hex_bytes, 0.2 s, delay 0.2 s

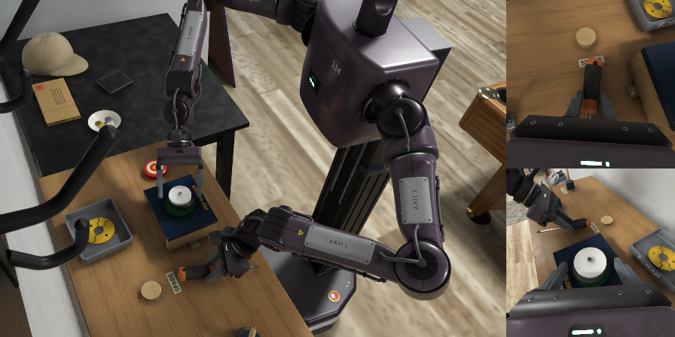R -82 947 702, 9 64 -76, -99 -1 -12, 88. L 9 1015 520, -52 85 -11, -20 0 98, 30. Base. Camera 1047, 9 76 64, 99 -12 0

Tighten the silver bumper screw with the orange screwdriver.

83D8076797DD7B48616AB8DC87D6FF74B8C482DFFF800800800
